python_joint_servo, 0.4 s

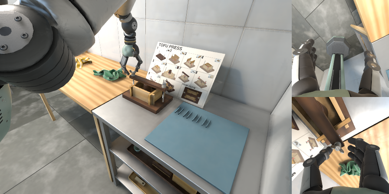R joints -47 138 21 85 -55 33 23, 572 -461 160, 1 0 -100, -19 98 0, 40, tips 0 -30 145, 23 28 147, 0 27 147, -23 28 147. L joints 118 8 -109 99 -71 25 -90, 486 -13 189, 0 0 -100, 0 -100 0, 126, tips 0 76 145, 23 -74 147, 0 -74 147, -23 -74 147. Torso joints 717. Base. Camera -195 -368 483, 81 -19 -55, -22 -97 0
right.servo_j([-0.815, 2.407, 0.371, 1.478, -0.968, 0.580, 0.406])
right.gripper.move(0.040)
right.move_thumb(0.000, -0.030, 0.145)
right.move_index(0.023, 0.028, 0.147)
right.move_middle(0.000, 0.027, 0.147)
right.move_ring(-0.023, 0.028, 0.147)
left.servo_j([2.055, 0.140, -1.905, 1.725, -1.237, 0.432, -1.564])
left.gripper.move(0.126)
left.move_thumb(0.000, 0.076, 0.145)
left.move_index(0.023, -0.074, 0.147)
left.move_middle(0.000, -0.074, 0.147)
left.move_ring(-0.023, -0.074, 0.147)
torso.move(0.717)
base.move(0.000, 0.000, 0.000)

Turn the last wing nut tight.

right.servo_j([-0.807, 2.423, 0.359, 1.439, -0.980, 0.616, 0.380])
right.gripper.move(0.041)
right.move_thumb(0.000, -0.031, 0.145)
right.move_middle(0.000, 0.028, 0.147)
left.servo_j([2.054, 0.140, -1.906, 1.724, -1.237, 0.431, -1.565])
